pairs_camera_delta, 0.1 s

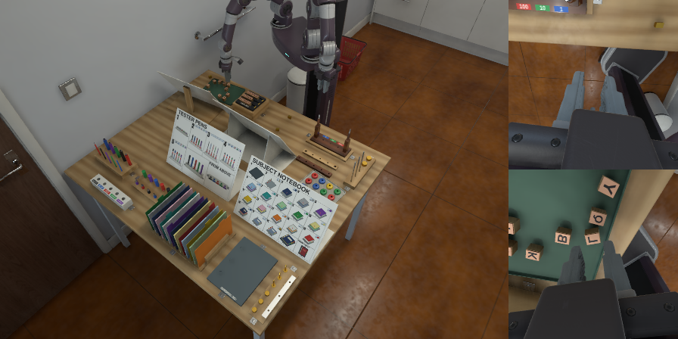R -158 -555 2220, 3 64 77, 11 -77 63, 25. L 341 -403 1813, 4 63 77, -70 -54 48, 23. Base. Camera 1420, -3 -64 -77

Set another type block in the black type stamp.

R: position x=-1 y=+4 z=+4 rotation rx=+0.0 ry=-0.1 rz=-0.1 | L: position x=+0 y=+0 z=+0 | base forward=+0 left=+0 turn_left=+0.0
